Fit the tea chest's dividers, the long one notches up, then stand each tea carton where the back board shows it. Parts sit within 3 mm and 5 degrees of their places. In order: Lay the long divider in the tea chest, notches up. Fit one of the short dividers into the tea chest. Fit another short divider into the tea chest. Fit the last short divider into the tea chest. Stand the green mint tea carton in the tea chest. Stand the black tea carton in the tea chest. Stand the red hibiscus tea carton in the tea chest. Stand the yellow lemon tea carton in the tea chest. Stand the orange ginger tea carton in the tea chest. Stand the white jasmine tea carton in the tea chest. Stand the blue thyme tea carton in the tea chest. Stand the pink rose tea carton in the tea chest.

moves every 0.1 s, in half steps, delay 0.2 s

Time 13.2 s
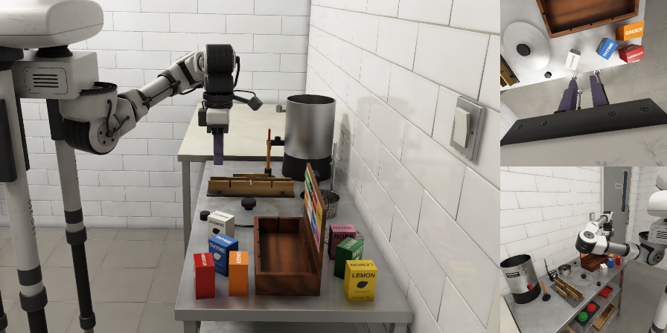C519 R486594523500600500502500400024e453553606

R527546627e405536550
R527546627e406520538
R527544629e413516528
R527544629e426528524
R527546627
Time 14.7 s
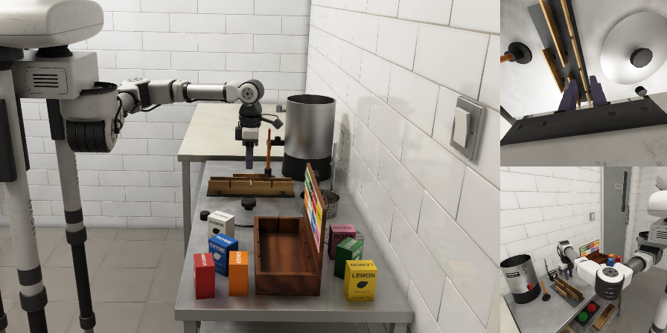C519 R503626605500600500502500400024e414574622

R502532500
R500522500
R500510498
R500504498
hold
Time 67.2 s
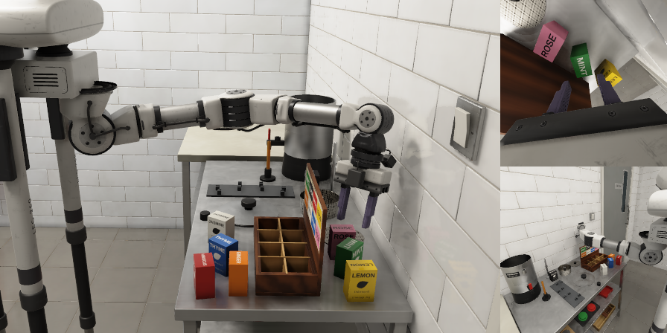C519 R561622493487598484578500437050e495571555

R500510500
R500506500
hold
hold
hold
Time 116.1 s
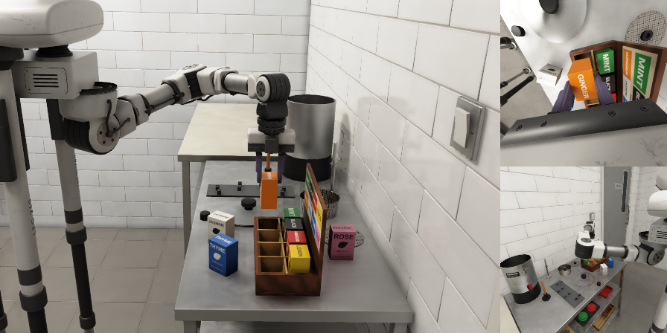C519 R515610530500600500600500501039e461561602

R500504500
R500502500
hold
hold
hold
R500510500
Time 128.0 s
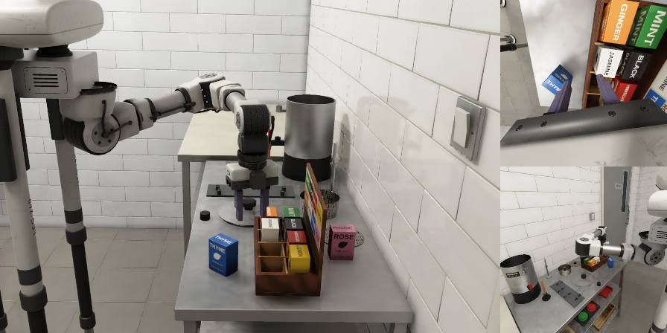C519 R501621504500600500589500545055e475563591

R462496475500462500500
R462498475500462500500
R462502475500468500500
R466508477500476500500
R479518486498486500500
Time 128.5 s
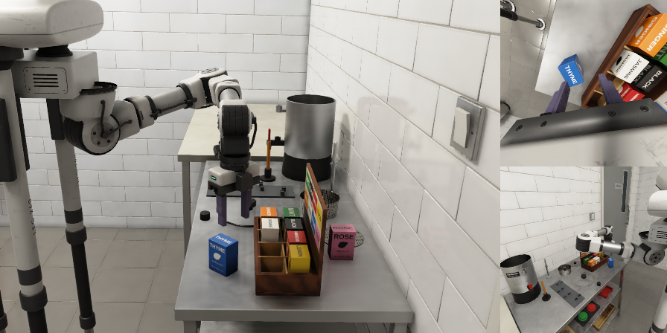C519 R492621498500600500572500569055e477559587

R491526493
R498526500500498502500
R500518500
R500510500
hold
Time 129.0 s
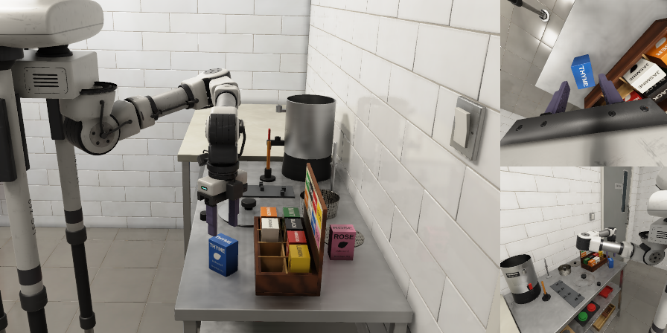C519 R488625495500600500566500576055e478561585

R500502500
hold
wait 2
R500508500
R500518500500498500497
R500532498
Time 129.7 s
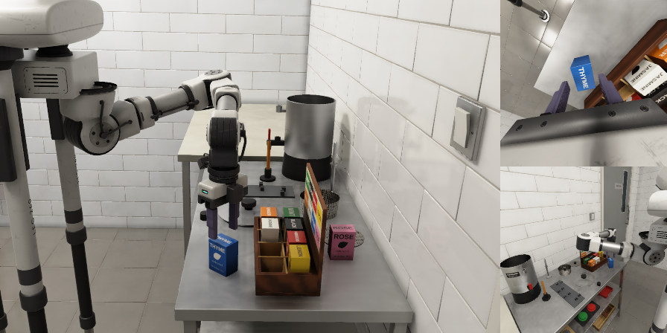C519 R489627495500600500566500576055e479561585

R500538500
R500532500
R500520500
R500510500500500500497
hold
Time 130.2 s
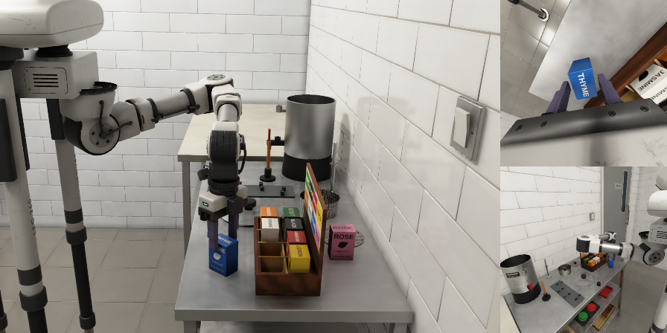C519 R489634495500600500565500576052e480564585

R500500500500500500497
hold
R500500500500500500497
hold
R500500500500500500497
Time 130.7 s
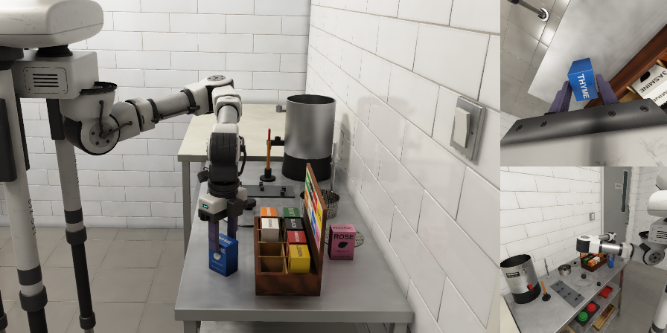C519 R489635495499600500565500576043e480565585

hold
R500500500500500500497
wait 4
R500492500
R500480500
R502460500500506498500
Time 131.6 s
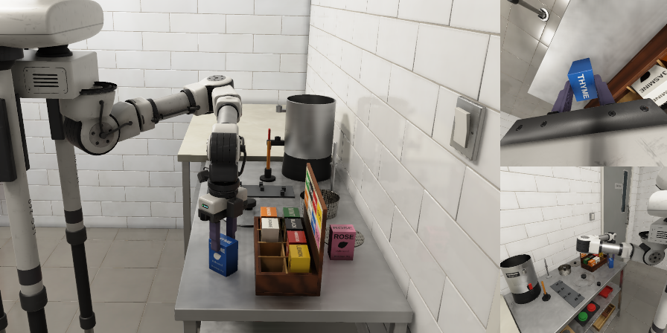C519 R488634495499600500565500576039e480564585

R504446500500512500500
R506440501500522500500
R510442501500530500500
R516446501500536500500e498494500
R522450502500536502500e500498498
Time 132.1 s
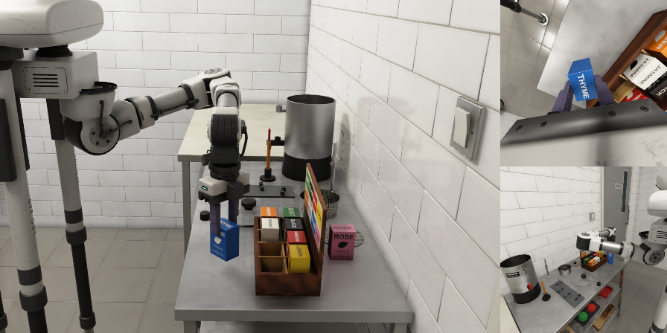C519 R490622495500600500575500566039e478559585

R528456502500536502500
R534458503500536500500
R540466502500538500500
R546472502500538500500
R550482502500536500500
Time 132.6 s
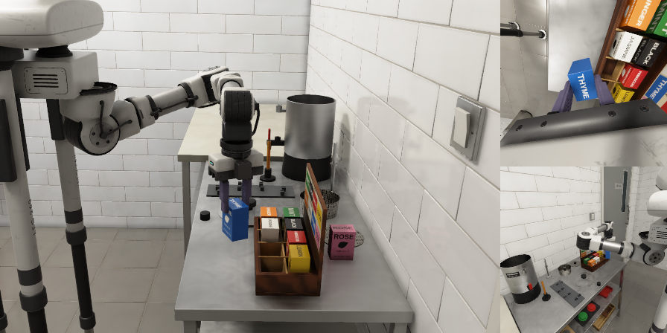C519 R497610496499600500592501539039e478558585

R552486505500536500500
R554490505500536500500
R554492505500534500500
R548498504500524500500
R538504503500514498500
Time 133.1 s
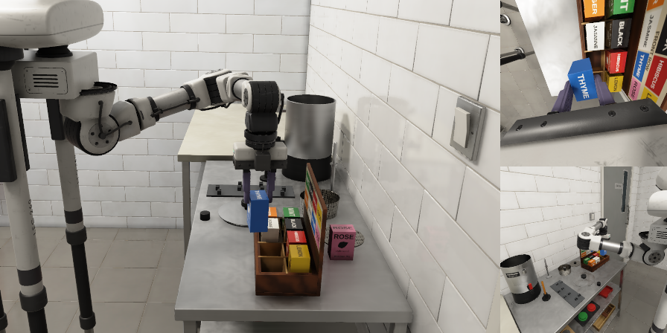C519 R512607497499600500600501506039e481560582

R522514502500506498500
R510520501
R502522500
R500516500
R500510500
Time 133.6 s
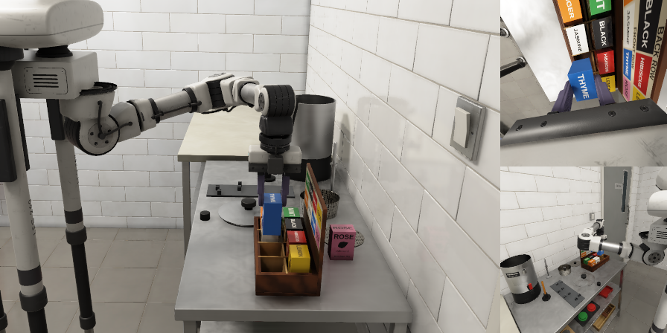C519 R516610497499600500600501502039e482562581

R500504500
hold
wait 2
R500510498
R500524498
R500542500
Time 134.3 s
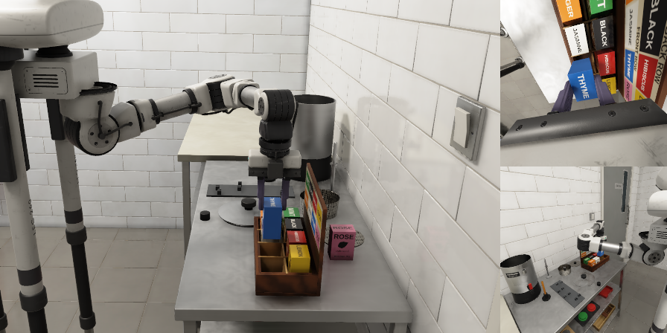C519 R516612497500600500600500502039e482563581

R502556500
R502560500
R502556500
R500550500
R500546500
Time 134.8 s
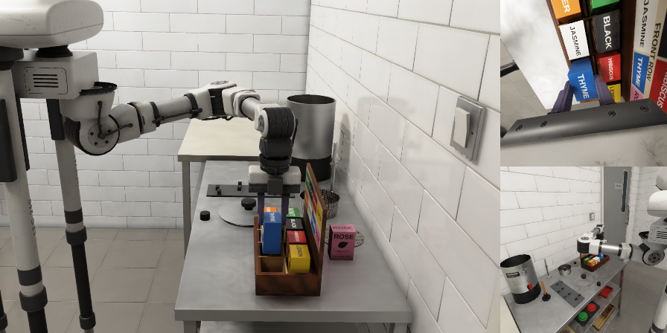C519 R516624497499600500600501502039e483569581

R500536500
R500522500500500500509
R500510500
hold
hold
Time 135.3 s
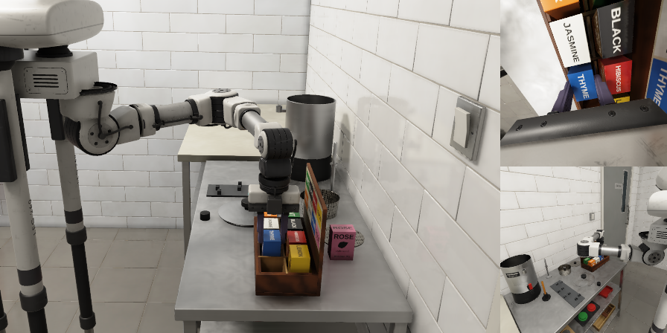C519 R516633497499600500600501502039e483573582

hold
hold
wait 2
R500490500
R500476500
R500454500e500482496
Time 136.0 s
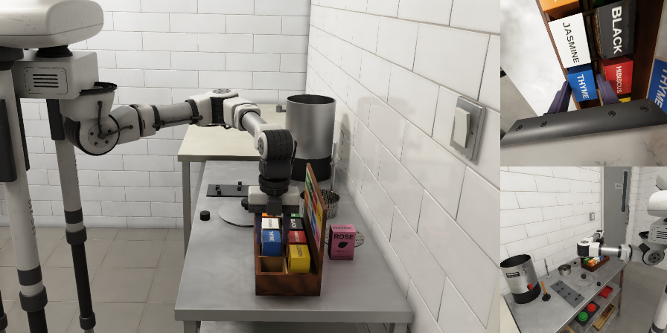C519 R516632497499600500600501502048e483573581

R500436502500496500500e498474498
R502412500500484500500e499460494
R508398503500468500500
R520394506500452500500
R535400513500440500500
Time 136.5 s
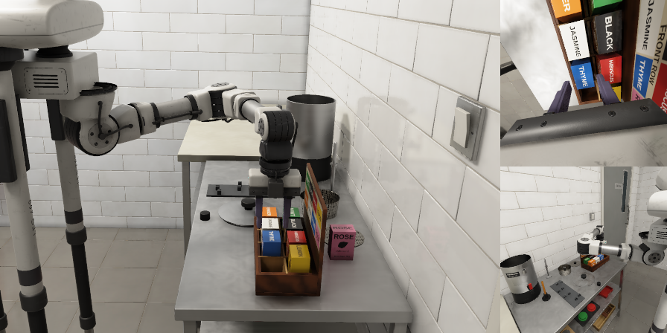C519 R516617497500600500600500509048e482565581

R554414521500436500500
R574434529500434500507
R589460534500434500500
R601480537502434500500
R605500539502434498500
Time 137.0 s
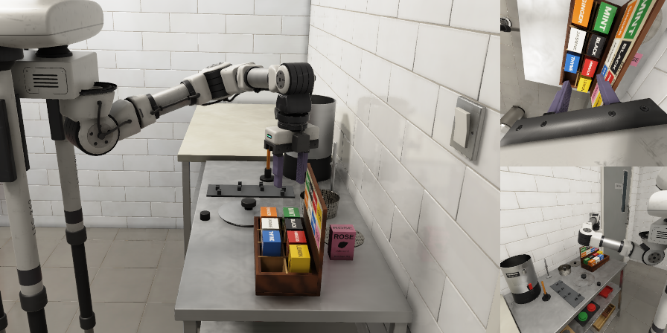C519 R532595503499600499578501563048e482553577

R603514539500434498500
R591534536500438498500
R578552529500442498500
R555574519502444498500
R533586511502446498500
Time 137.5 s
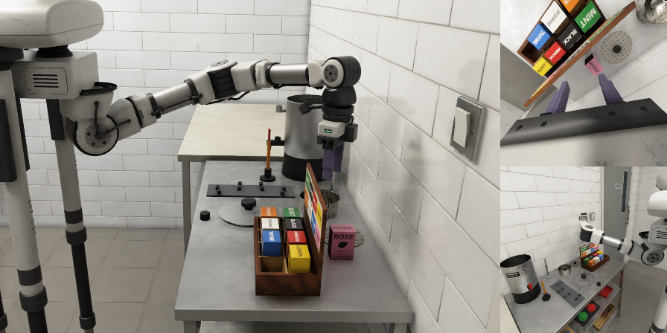C519 R554598511499600499537501593055e486554569

R514592505500456498500
R504588502500468498500
R498576500500482500500
R498560500500492500500
R500538500
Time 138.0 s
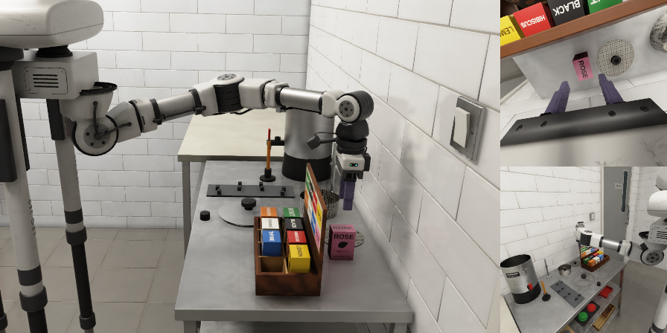C519 R560620513500600500498500600055e489564569

R500522500
R500510500
hold
hold
R500500500
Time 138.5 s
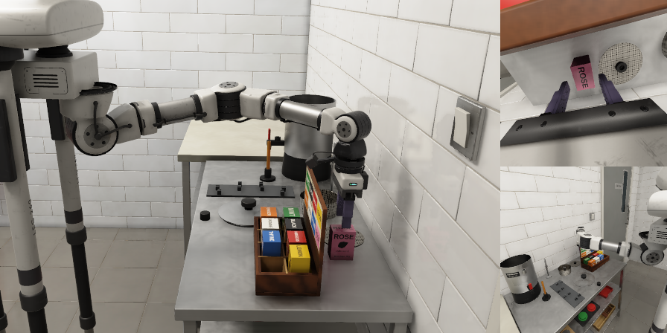C519 R560626513500600500498500600055e489566570

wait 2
R500508500500502500500
R500518498500502500497
R500530498
R500536500
R500532500
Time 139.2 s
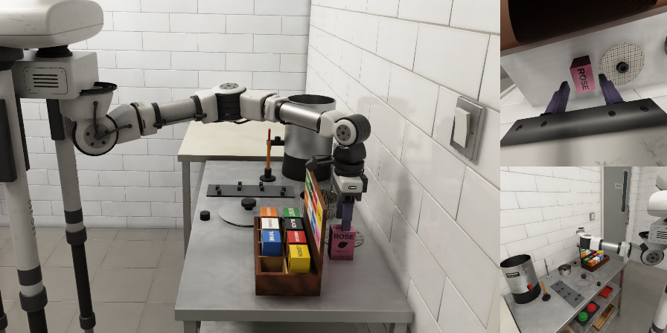C519 R560630513500600500499500600055e489568570

R500520500
R500508500500500500497
hold
R500502500500500500497
R500500500
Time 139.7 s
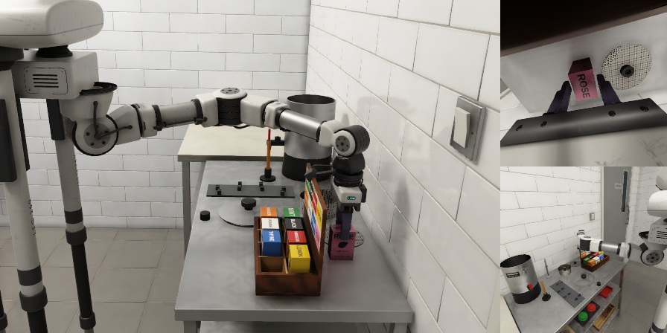C519 R560634513500600500499500600049e489570570

R500500500500500500497
hold
R500500500500500500497
hold
R500500500500500500497
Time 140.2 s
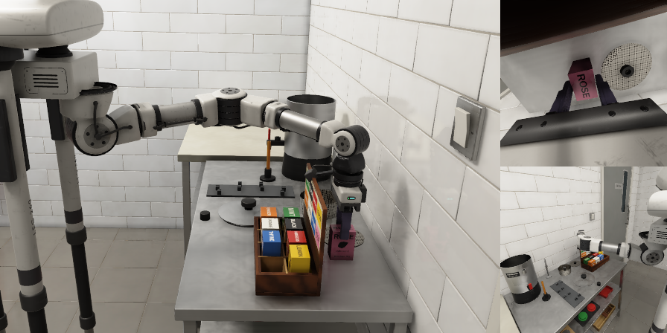C519 R560634513500600500499500600040e489570570

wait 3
R500490500
R500478500
R500454500
R500434500
R500406500
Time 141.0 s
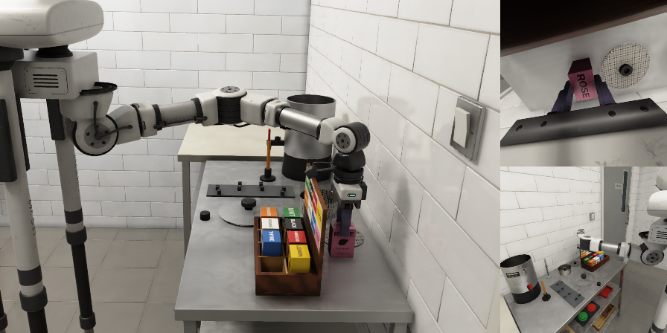C519 R560630513500600500499500600039e489568570

R500388500
R500372498
R496368498
R485374489
R472386479
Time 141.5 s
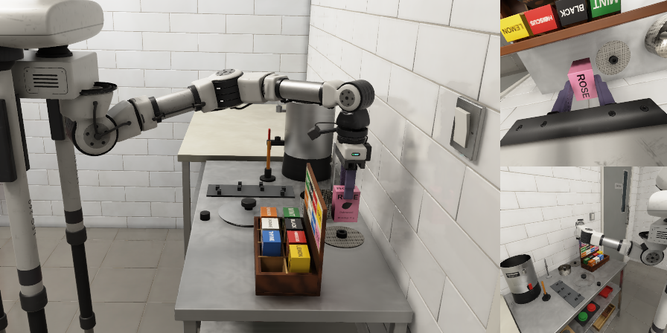C519 R559602513500600500499500600039e487554567

R457408466
R447430461500502500500
R445456459500510500500
R449474463500522500500e496492504
R459488468500546500500
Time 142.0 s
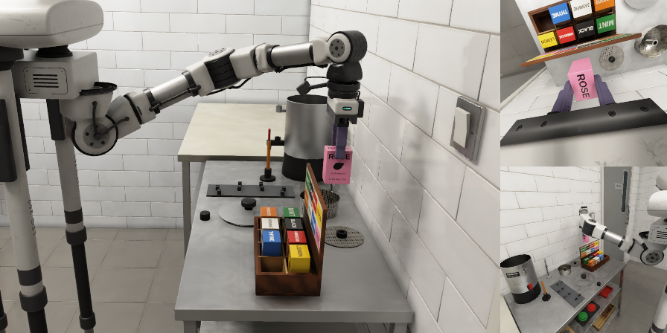C519 R549580505500600500501500600039e484543565

R466494473500566502500
R470498477500578502500
R470500477500580502500
R470500477500578500500
R470500477500578500500
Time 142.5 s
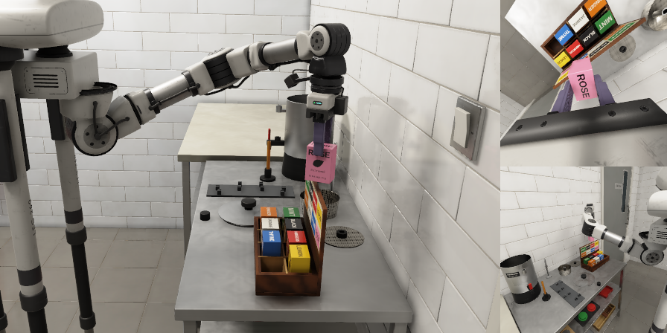C519 R540578498500600500553500585039e484545566

R468500477500578502500
R470502477500578502500
R470502477500578502500
R468504475500576500500
R458508470500558500500e498494500
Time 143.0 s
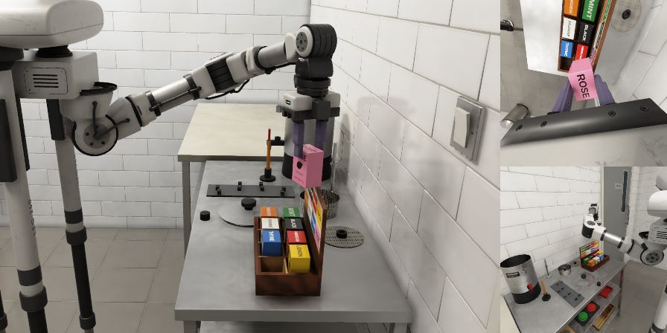C519 R532578492500600500595500531039e486548565

R449516461500536500500e494484499
R443532459500516502500e498492498
R444550457
R459572468
R474584482
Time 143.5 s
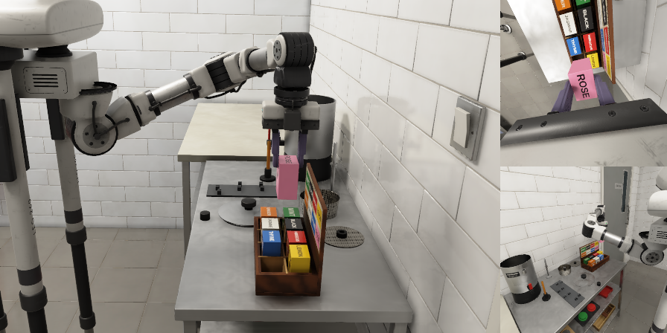C519 R519585483499600500600501502039e486548565

R489590493
R496584498498500500500
R500572500
R500558500
R500538500
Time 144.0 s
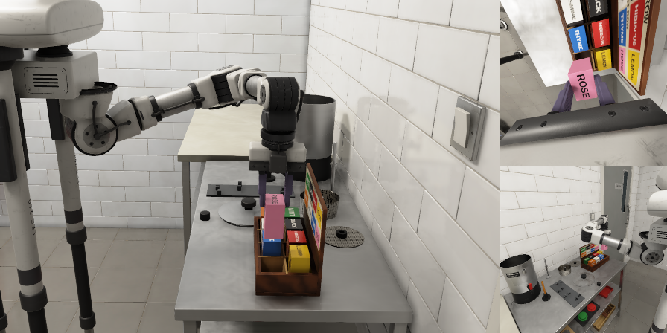C519 R516606481499600500600501502039e488557567

R500522500
hold
R500502500
hold
R500502500
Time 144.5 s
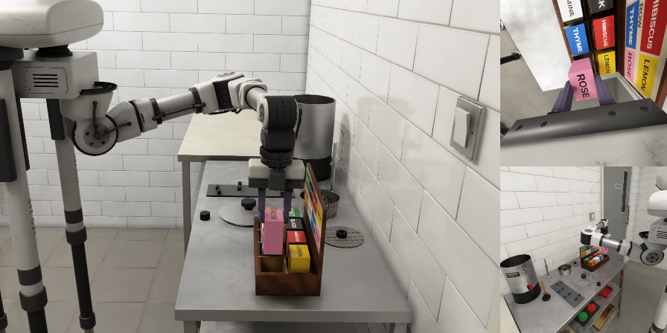C519 R516611481499600499600501502039e489559567

hold
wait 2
R502508500
R502522500
R502542498500502498500
R502554498
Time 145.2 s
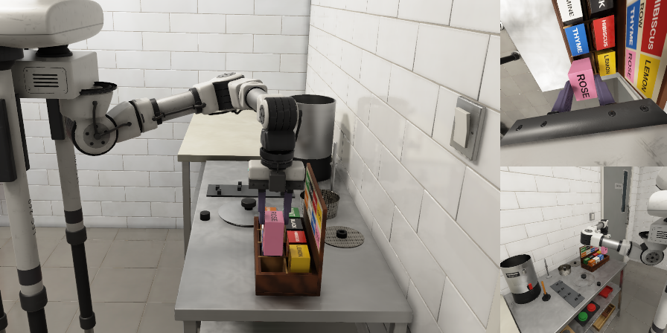C519 R516615481499600500600501502039e489560567

R500558500
R500556500
R500552500
R502546500
R502534500
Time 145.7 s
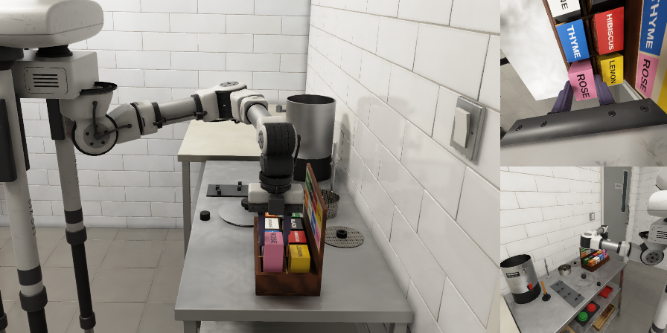C519 R516627481500600500600500501039e490567568

R500522500500500500509
R500510500
hold
hold
hold
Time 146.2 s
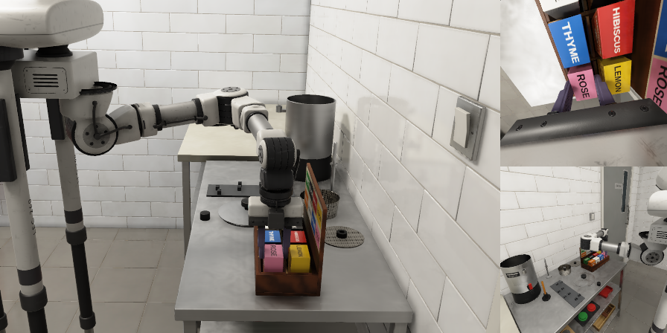C519 R516633481500600500600500501048e490569568

hold
R500498500
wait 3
R500490500
R500480500
R500470500
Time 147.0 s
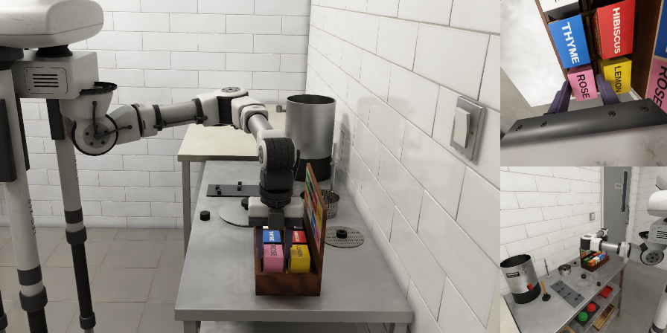C519 R516632481500600500600500501048e490569568

R500464502
R495460506
R489458511
R478448520
R469436529500500500540e482474526
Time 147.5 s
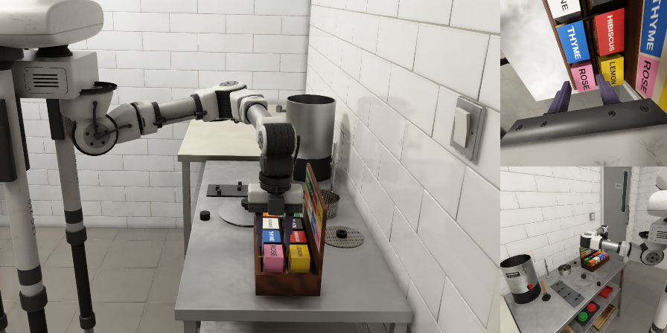C519 R515623482500600500600500501048e489564569

R463426537502500500540
R460422539500500500540
R463428537500500502540
R467440533500500502540
R474456526502500502540
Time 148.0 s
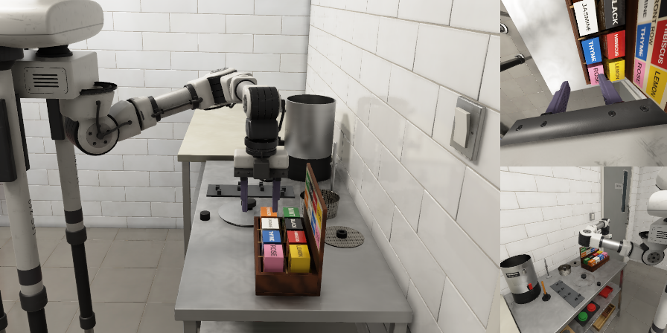C519 R507605490500600500600500501068e482556578

R480468520502500500528
R487482513
R493494507
hold
R498502500
